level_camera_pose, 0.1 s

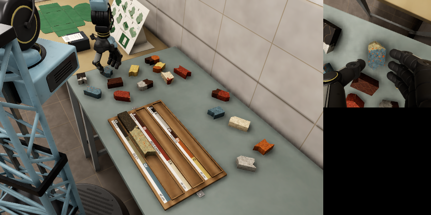R -255 832 1190, 0 100 0, 66 0 75, 52, tips 0 -39 176, 30 36 178, 0 36 178, -30 36 178. Base. Camera 889, 3 69 73, 100 -4 0
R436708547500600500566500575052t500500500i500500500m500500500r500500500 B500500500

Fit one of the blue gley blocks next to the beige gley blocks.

R436714547500600500566500575047t500505499i500497500m500497500r500497500
